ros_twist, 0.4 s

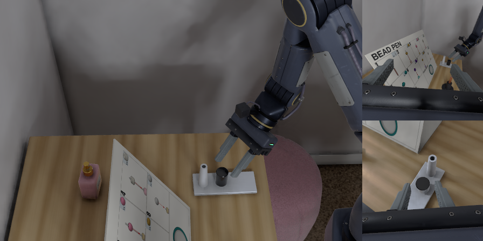R 287 -414 65, 57 33 -75, 51 -86 0, 46. L 408 92 292, 26 -96 -13, -97 -26 0, 110. Camera 485 271 1046, -8 -64 -76, -99 12 0

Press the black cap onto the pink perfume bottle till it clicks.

right_twist: {linear: {x: 0.028, y: 0.017, z: -0.058}, angular: {x: 0.00, y: 0.00, z: 0.00}}
right_gripper: {position: 0.046}
left_twist: {linear: {x: 0.000, y: 0.000, z: 0.000}, angular: {x: 0.00, y: 0.00, z: 0.00}}
left_gripper: {position: 0.110}
